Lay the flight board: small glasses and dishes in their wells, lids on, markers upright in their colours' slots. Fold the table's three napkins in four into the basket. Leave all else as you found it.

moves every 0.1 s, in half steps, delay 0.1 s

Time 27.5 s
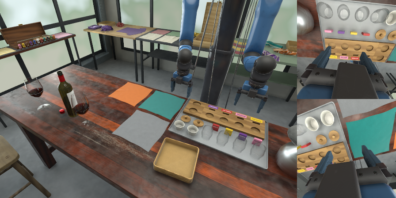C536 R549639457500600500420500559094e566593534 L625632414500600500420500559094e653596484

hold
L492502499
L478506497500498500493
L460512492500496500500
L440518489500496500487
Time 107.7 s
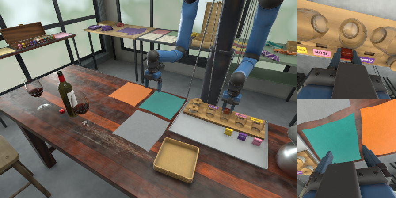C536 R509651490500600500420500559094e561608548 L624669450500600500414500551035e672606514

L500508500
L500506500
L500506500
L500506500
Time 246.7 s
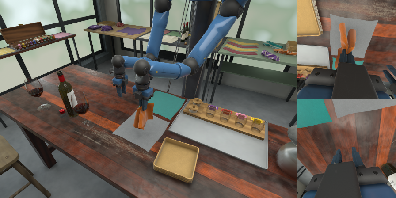C536 R459654477500600500447500415034e505618539 L496637418500600500419500558005e559598464

L498498504 B504511500
hold
hold
hold
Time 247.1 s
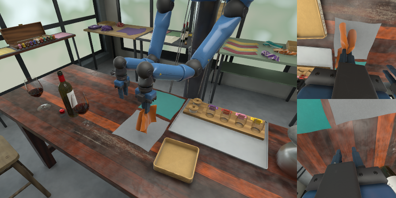C536 R461655474500600500447500415034e509618534 L498637414500600500419500558005e562598459

hold
hold
hold
hold
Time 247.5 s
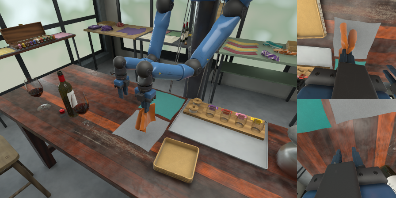C536 R461655474500600500447500415034e509618534 L498637415500600500419500558005e562598459

hold
hold
hold
hold
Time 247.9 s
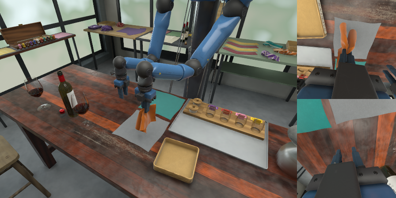C536 R461655474500600500447500415034e509618534 L498637415500600500419500558005e562598459

hold
hold
hold
hold
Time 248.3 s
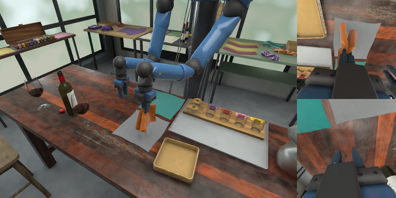C536 R461655474500600500447500415034e509618534 L498637415500600500419500558005e562598459

hold
hold
hold
hold
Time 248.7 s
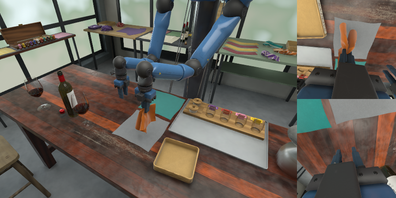C536 R461655474500600500447500415034e509618534 L498637415500600500419500558005e562598459

hold
hold
hold
hold
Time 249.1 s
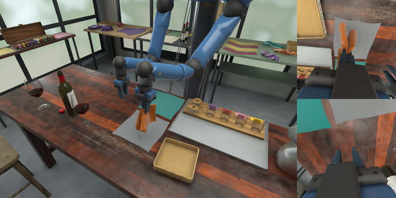C536 R461655474500600500447500415034e509618534 L498637415500600500419500558005e562598459

hold
hold
hold
hold
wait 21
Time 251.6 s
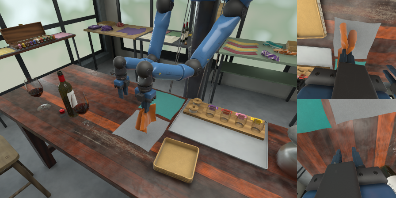C536 R461655474500600500447500415034e509618534 L498637415500600500419500558005e562598459

hold
hold
hold
hold
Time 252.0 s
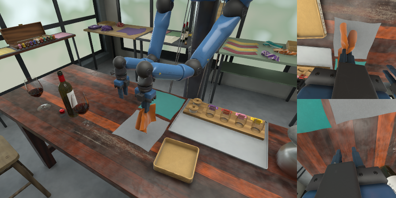C536 R461655474500600500447500415034e509618534 L498637415500600500419500558005e562598459

hold
hold
hold
hold
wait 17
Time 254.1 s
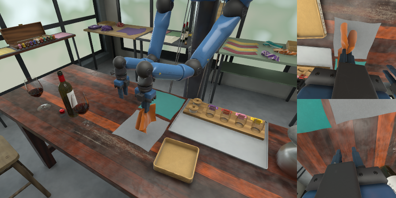C536 R461655474500600500447500415034e509618534 L498637415500600500419500558005e562598459

hold
hold
hold
hold
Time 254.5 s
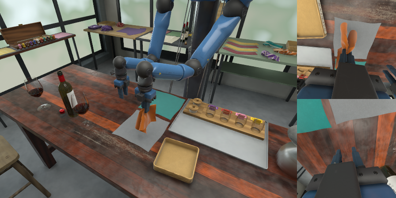C536 R461655474500600500447500415034e509618534 L498637415500600500419500558005e562598459

hold
hold
hold
hold
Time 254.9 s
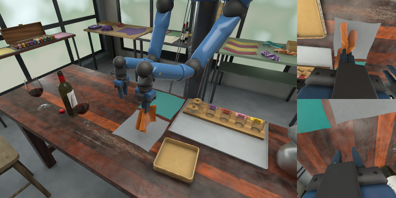C536 R461655474500600500447500415034e509618534 L498637415500600500419500558005e562598459

hold
hold
hold
hold
hold
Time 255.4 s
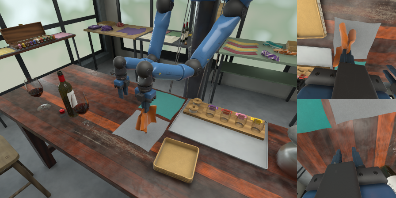C536 R461655474500600500447500415034e509618534 L498637415500600500419500558003e562598459

hold
hold
hold
hold
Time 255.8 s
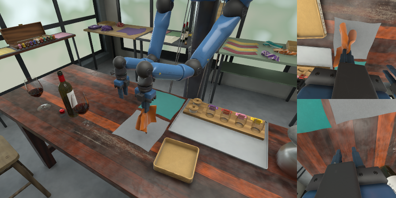C536 R461655474500600500447500415034e509618534 L498637415500600500419500558003e562598459

hold
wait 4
B499495500
B497488500
B495480500
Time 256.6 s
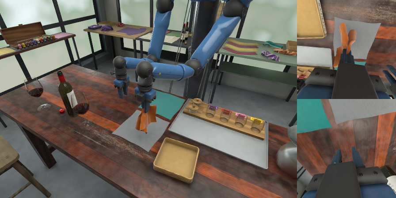C536 R460654474500600500447500415034e508618534 L498637415500600500419500558003e562598459

B494474500
B492467500
B491462500
B490457500
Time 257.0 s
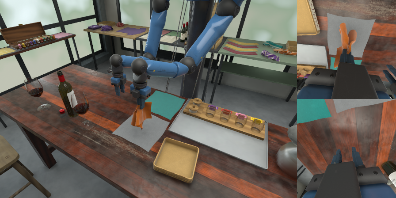C536 R453655483500600500447500415034e501618543 L490637424500600500419500558003e555598468

B489454501
B488451501
B488449500
B487448500
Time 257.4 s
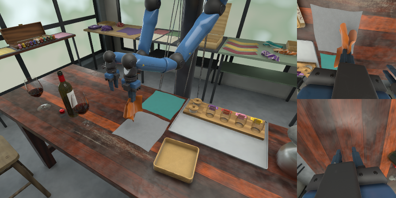C536 R440655499500600500448500415034e488618559 L477637440500600500419500558003e541598484

B487449500
B488450500
B489452500
B489456500
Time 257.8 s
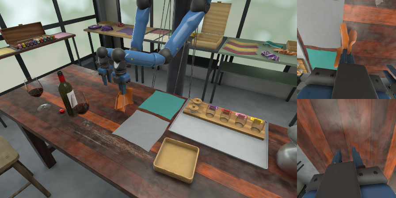C536 R424655518500600500448500415034e473618577 L462637459500600500419500558003e526598502

B490460500
B492465500
B493472500
B495479500
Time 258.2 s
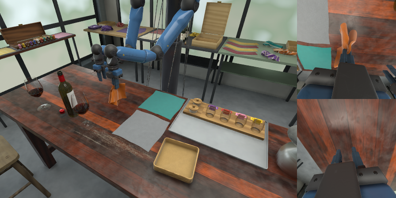C536 R412655532500600500448500415034e461618591 L450637473500600499419500558003e514598516

B497485500
B498492500
hold
hold
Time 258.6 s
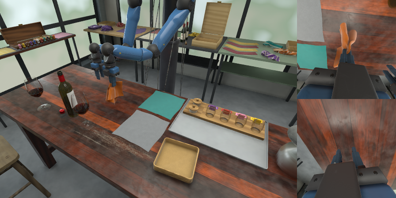C536 R408655537500600500448500415034e456618597 L445637478500600500419500558003e510598522

hold
hold
hold
hold
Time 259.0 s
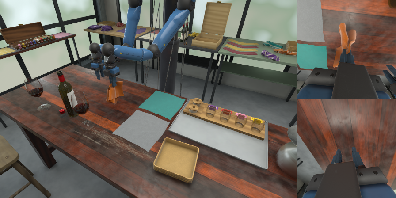C536 R408654537500600500448500415034e456618597 L446637478500600500419500558003e510598522

hold
hold
L514504502
L528510507
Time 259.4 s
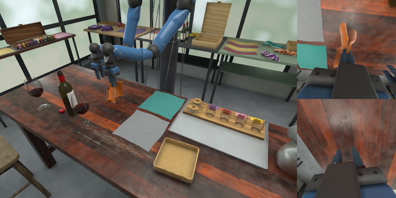C536 R408655537500600500448500415034e456618597 L446637478500600500419500558003e510598522

L537516510
L546520511
L548520512
L549520513
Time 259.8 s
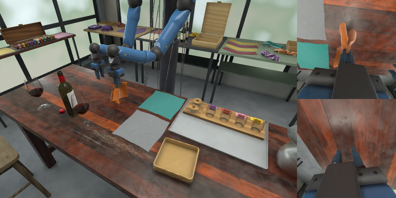C536 R408655537500600500448500415034e456618597 L453640480500600500419500558003e516604525

L545522514
L539526516
L526526518496500495500
L513526521494500492500
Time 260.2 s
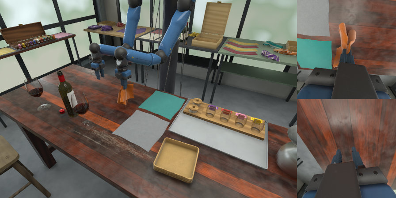C536 R408655537500600500448500415034e456618597 L463645483500600500419500558003e524611529

L502524523493500490500
L495524524493500490500
L492524523493500490500
L492524523493500490500
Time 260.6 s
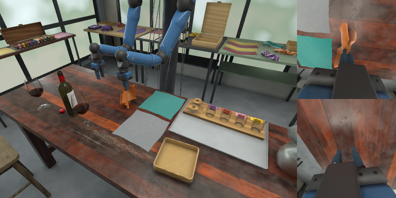C536 R408655537500600500448500415034e456618597 L464651488506600495419508558003e525612533

L491524522494500492500
L490524520494500492500
L487524519494500492500
L485524521495500494500
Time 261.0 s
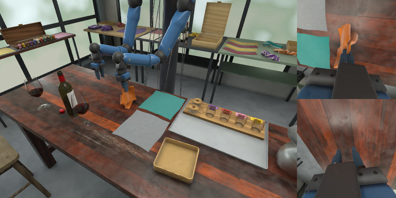C536 R408655537500600500448500415034e456618597 L462657493513599490420517557003e523612536

L486524518495500494500
L486522518494500492500
L487522519492500493500
L487524519494500495500
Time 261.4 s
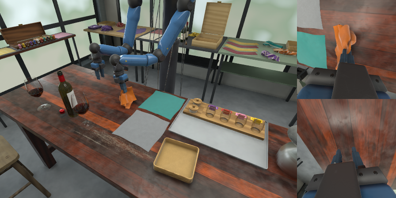C536 R408655537500600500448500415034e456618597 L459662497519597486421524556003e520611538

L489524518495500494500
L487524519494500492500
L486524518494500492500
L486524518495502494500
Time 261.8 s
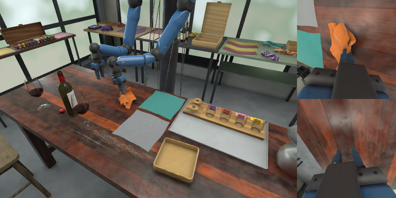C536 R408655537500600500448500415034e456618597 L456668501525595481422531555003e516609540

L487520517495500494500
L492518516495500494500
L494510509
hold
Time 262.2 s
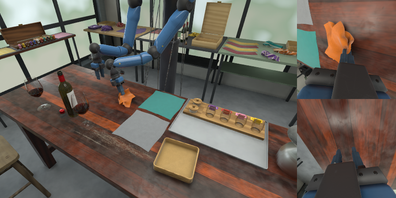C536 R408655537500600500448500415034e456618597 L453673505530593478425537554003e511606542

hold
hold
hold
hold
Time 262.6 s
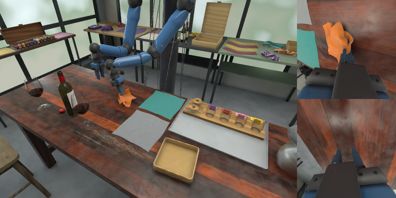C536 R408655537500600500448500415034e456618597 L453673505530593477425537554003e511606542

hold
hold
L501500502500500500537
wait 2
L500498500
hold
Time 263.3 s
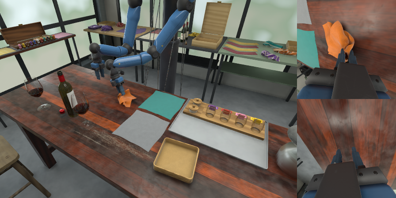C536 R408655537500600500448500415034e456618597 L453673505530593477425537554021e511606542

hold
hold
hold
L497494502
L492484506
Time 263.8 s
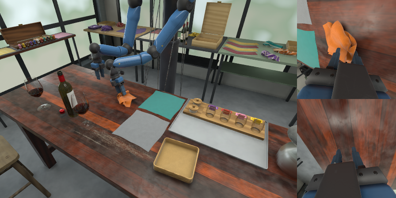C536 R408655537500600500448500415034e456618597 L453673505530593478425538554040e511606542

L486474511
L482466513
L482462513
L488462511500502500500
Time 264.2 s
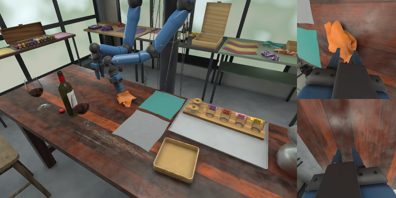C536 R408655537500600500448500415034e456618597 L450667507530593477425537554040e509605542

L500470503504508502500
L510478493509518506500
L519484489513526508500
L524486485513528508500
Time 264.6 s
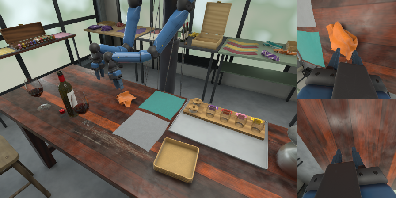C536 R408655537500600500448500415034e456618597 L450661507525595479429532563040e511607543

L526488481513528508500
L527488480513528508500
L529490481512528509500
L527490483512528509500
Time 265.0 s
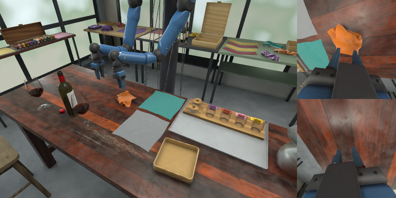C536 R408655537500600500448500415034e456618597 L456658503514598485443521580040e520612542

R506500495 L527490483513528508500
R515500487 L526490481513528508500
R525502477500500500503 L526492478513528508500
R532504466 L526492478513526508500
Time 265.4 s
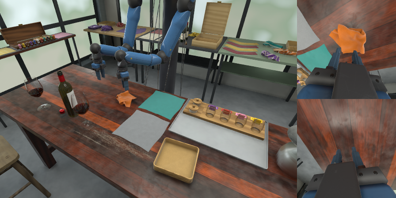C536 R410655535500600500448500415034e457618596 L462656499505600492461509592040e527615540

R540504460 L526494478512528506500
R544504458 L525494477508530504500
R544504458 L525496477504530502497
R542504456 L525498477503530500500
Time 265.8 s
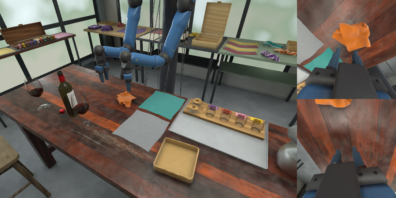C536 R419656526500600500447500415037e459618593 L467654494500600499482501598040e532616538

R544504458 L524498475500532500500
R544504458 L524500472500532500500
R544504458 L523502471500532500500
R542504456 L523502471500530500500
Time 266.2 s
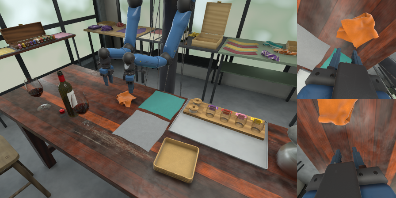C536 R429657517500600500447500415037e461616588 L473655488499600500507500600037e534617536

R542504456500500500503 L521502472499530498496
R542504459 L521502472499532498500
R537502466 L522502469500532500500
R528502474 L522504469500532500500
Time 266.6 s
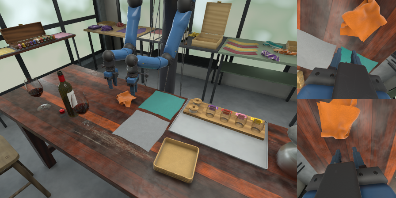C536 R438658507500600501447500415040e463614582 L478655482500600500531500595033e535617534

R517502483 L520502473500530500497
R507500492 L518502477498528501500
L514502482498520501500
L507500492
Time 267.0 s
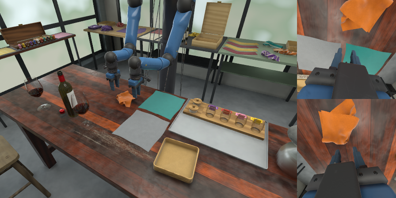C536 R441658504500600500447500415040e464613580 L482656476499600500551500586030e537616531

R501500502
hold
hold
R506502498500514500500 L502500499
R513504498500526500497 L502500496500498500500
